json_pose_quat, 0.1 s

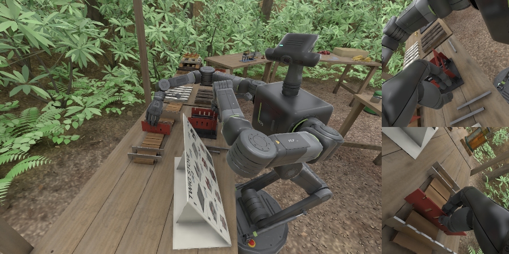R 611 -260 87, 22 1 -98, 26 96 6, 0, tips 16 41 124, 20 53 125, 5 53 125, -13 52 122, -27 50 109. L 288 -98 201, -1 -4 -100, 34 94 -4, 13, tips 15 -33 124, 23 -60 125, 6 -61 126, -10 -40 66, -22 -39 59. Base. Camera 577 596 644, -16 -81 -56, -98 18 4
{"right": {"position": [0.611, -0.260, 0.087], "rotation": [0.107, 0.135, 0.985, 0.018], "gripper": 0.000, "thumb": [0.016, 0.041, 0.124], "index": [0.020, 0.053, 0.125], "middle": [0.005, 0.053, 0.125], "ring": [-0.013, 0.052, 0.122], "little": [-0.027, 0.050, 0.109]}, "left": {"position": [0.288, -0.098, 0.201], "rotation": [0.003, -0.171, -0.985, 0.019], "gripper": 0.013, "thumb": [0.015, -0.033, 0.124], "index": [0.023, -0.060, 0.125], "middle": [0.006, -0.061, 0.126], "ring": [-0.010, -0.040, 0.066], "little": [-0.022, -0.039, 0.059]}, "base": [0.000, 0.000, 0.000]}

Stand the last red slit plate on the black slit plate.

{"right": {"position": [0.611, -0.260, 0.129], "rotation": [0.110, 0.139, 0.984, 0.020], "thumb": [0.020, 0.075, 0.105], "index": [0.020, 0.036, 0.117], "middle": [0.005, 0.042, 0.119], "ring": [-0.012, 0.046, 0.119], "little": [-0.027, 0.051, 0.109]}, "left": {"position": [0.288, -0.097, 0.201], "rotation": [0.002, -0.171, -0.985, 0.019], "little": [-0.021, -0.039, 0.059]}}
